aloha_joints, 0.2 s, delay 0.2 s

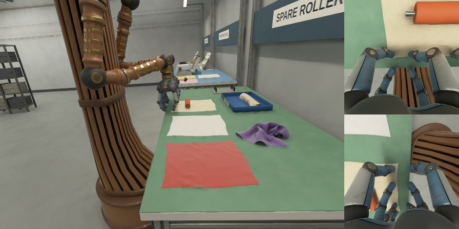R joints -54 -21 12 121 4 -101 -91, 320 -64 844, 0 0 -100, -70 72 0, 58, tips 0 -38 179, 38 0 179, 0 39 179, -39 0 179. L joints 2 -25 -21 123 -9 -99 149, 322 106 842, -1 0 -100, 70 -72 -1, 57, tips 0 38 179, 40 0 179, 0 -39 179, -40 0 179. Torso joints 545. Base. Camera 433 -1133 1186, -9 93 -34, 100 7 -7
[0.038, -0.441, -0.359, 2.143, -0.154, -1.731, 2.609, 0.29, 0.000, 0.038, 0.179, 0.040, 0.000, 0.179, 0.000, -0.039, 0.179, -0.040, 0.000, 0.179, -0.943, -0.364, 0.216, 2.114, 0.077, -1.756, -1.587, 0.30, 0.000, -0.038, 0.179, 0.038, 0.000, 0.179, 0.000, 0.039, 0.179, -0.039, 0.000, 0.179, 0.545, 0.000, 0.000, 0.000]

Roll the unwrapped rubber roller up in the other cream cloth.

[0.041, -0.430, -0.364, 2.136, -0.152, -1.735, 2.612, 0.22, 0.000, 0.030, 0.179, 0.033, 0.000, 0.179, 0.000, -0.031, 0.179, -0.033, 0.000, 0.179, -0.943, -0.354, 0.220, 2.109, 0.076, -1.760, -1.591, 0.22, 0.000, -0.030, 0.179, 0.029, 0.000, 0.179, 0.000, 0.031, 0.179, -0.031, 0.000, 0.179, 0.545, 0.000, 0.000, 0.000]
